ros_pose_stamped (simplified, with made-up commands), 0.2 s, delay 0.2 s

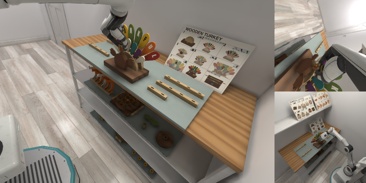R 744 65 1046, 58 8 -81, -21 98 -6, 18, tips 21 40 176, 22 94 178, 9 63 89, -14 61 80, -31 60 72. Base. Camera 376 -487 1297, 54 54 -65, 78 -62 12
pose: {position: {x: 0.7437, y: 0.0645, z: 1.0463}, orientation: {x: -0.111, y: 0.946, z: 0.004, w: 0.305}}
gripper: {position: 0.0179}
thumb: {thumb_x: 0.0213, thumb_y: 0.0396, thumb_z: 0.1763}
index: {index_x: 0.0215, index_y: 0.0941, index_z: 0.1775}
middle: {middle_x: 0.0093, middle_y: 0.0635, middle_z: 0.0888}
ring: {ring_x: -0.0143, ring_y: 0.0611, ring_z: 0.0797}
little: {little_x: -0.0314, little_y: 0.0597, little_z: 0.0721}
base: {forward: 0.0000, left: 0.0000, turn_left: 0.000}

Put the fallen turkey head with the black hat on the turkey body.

pose: {position: {x: 0.7426, y: 0.0644, z: 1.0333}, orientation: {x: -0.111, y: 0.945, z: 0.004, w: 0.309}}
gripper: {position: 0.0023}
thumb: {thumb_x: 0.0228, thumb_y: 0.0528, thumb_z: 0.1732}
index: {index_x: 0.0240, index_y: 0.0808, index_z: 0.1745}
middle: {middle_x: 0.0093, middle_y: 0.0635, middle_z: 0.0887}
ring: {ring_x: -0.0144, ring_y: 0.0609, ring_z: 0.0796}
little: {little_x: -0.0309, little_y: 0.0596, little_z: 0.0721}
